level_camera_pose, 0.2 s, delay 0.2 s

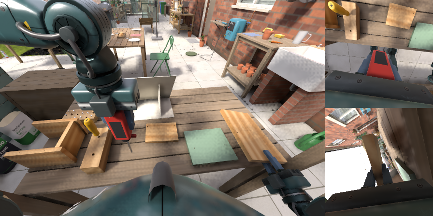R 411 464 207, -5 2 100, -24 97 -3, 18. L -106 240 188, 1 100 -1, 100 -1 0, 42. Base. Head 0 44. Camera 551, 0 70 72, 100 0 0
R603616302495502600476597497018 L474560297501600499600499500042 B500500500 E500500

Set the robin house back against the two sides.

R595608304497500600431572498000 L474560297501600499600499500032
